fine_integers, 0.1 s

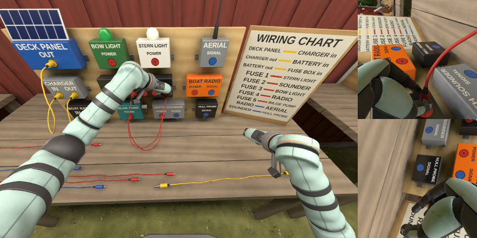R 469 -298 152, 50 -50 -71, 71 70 0, 12, tips 13 22 104, 13 57 105, 5 37 63. L 658 59 227, 64 2 -77, -3 100 0, 2, tips 15 -29 104, 13 -49 105, 6 -38 53. Base. Head 0 36. Camera 151 -2 561, 72 0 -70, 0 -100 0
46901,-29771,15220,9217,22086,-3743,1183,1252,2226,10428,1298,5677,10475,506,3661,6256,65757,5897,22659,-315,24462,159,169,1490,-2907,10366,1344,-4870,10548,560,-3803,5251,0,0,0,-25,6307

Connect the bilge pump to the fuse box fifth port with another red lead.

46948,-29733,15205,9212,22090,-3758,1169,1289,2237,10429,1282,5642,10472,503,3704,6202,66201,6241,22514,-63,24453,832,0,1504,-5593,9071,1909,-2013,8970,558,-3809,5247,4,12,0,-46,6284
